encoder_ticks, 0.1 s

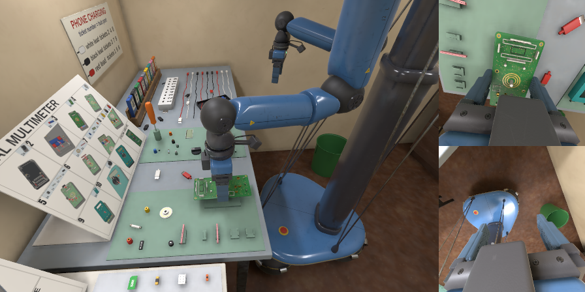R joints 10 -26 131 0 -105 -10, 266 -249 98, 0 0 -100, 0 -100 0, 94. L joints 41 -11 110 0 -99 -16, 300 405 46, 0 0 -100, 42 -91 0, 74. Torso joints 756. Base. Camera 153 751 509, 30 -70 -65, -93 -36 -4
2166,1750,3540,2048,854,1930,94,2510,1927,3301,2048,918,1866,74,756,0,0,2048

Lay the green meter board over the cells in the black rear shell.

2166,1750,3540,2048,854,1930,94,2404,1909,3349,2050,887,1997,68,756,0,0,2048
